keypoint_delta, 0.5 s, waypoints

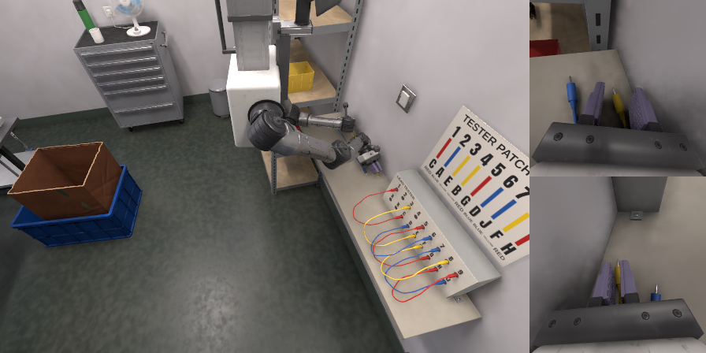R 547 982 838, 45 47 -76, -86 0 -51, 11. L 462 982 1252, 14 47 87, 99 0 -16, 38. Base. Camera 1004, -2 77 64, 100 3 0

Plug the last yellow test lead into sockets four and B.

R499499502491500495510500506 L500501500495500500504500498 B500500500
